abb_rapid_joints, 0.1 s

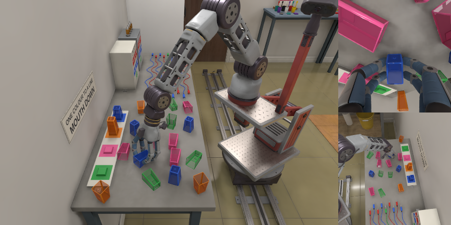R joints -10 40 97 6 23 -101, 957 125 26, 33 10 -94, -27 96 1, 30, tips 18 -23 147, 18 23 147, -18 26 147, -18 -25 147. Torso joints 382. Base. Camera 1152 667 680, -39 -69 -61, -87 50 0
MoveAbsJ [-9.8,40.4,96.5,5.9,23.4,-100.9], vmax, fine, tool0;
g_MoveTo 29.6;
Set_thumb [18.4,-22.5,146.7];
Set_index [18.4,23.1,146.7];
Set_middle [-18.4,25.6,146.5];
Set_ring [-18.4,-24.6,146.8];
Set_torso [381.7];
Set_base [0.0,0.0,0.0];

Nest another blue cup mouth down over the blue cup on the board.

MoveAbsJ [-9.8,39.6,96.4,4.9,24.1,-101.2], vmax, fine, tool0;
g_MoveTo 14.7;
Set_thumb [18.4,-17.7,145.3];
Set_index [18.4,15.7,144.6];
Set_middle [-18.4,17.3,144.4];
Set_ring [-18.4,-15.3,144.6];
Set_base [0.1,0.1,0.0];
